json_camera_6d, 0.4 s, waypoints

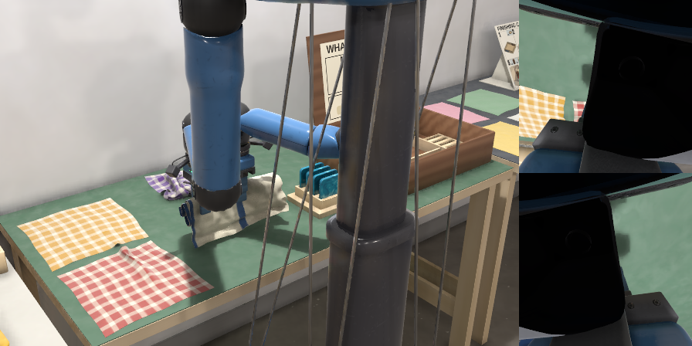R -57 58 1701, 1 91 42, -59 -34 73, 21. L -149 87 1641, 0 90 43, 59 34 -73, 23. Base. Camera 1678, -1 -91 -42
{"right": {"position": [-0.057, 0.058, 1.701], "rotation": [-0.807, 0.255, -0.532, -0.590, -0.336, 0.734], "gripper": 0.021}, "left": {"position": [-0.149, 0.087, 1.641], "rotation": [0.808, -0.254, 0.532, 0.590, 0.341, -0.732], "gripper": 0.023}, "base": [0.000, 0.000, 0.000]}

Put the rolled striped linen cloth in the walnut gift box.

{"right": {"position": [-0.058, 0.032, 1.689], "rotation": [-0.808, 0.257, -0.530, -0.589, -0.337, 0.734], "gripper": 0.018}, "left": {"position": [-0.149, 0.061, 1.629], "rotation": [0.808, -0.254, 0.531, 0.589, 0.341, -0.733], "gripper": 0.019}, "base": [0.000, 0.000, 0.000]}
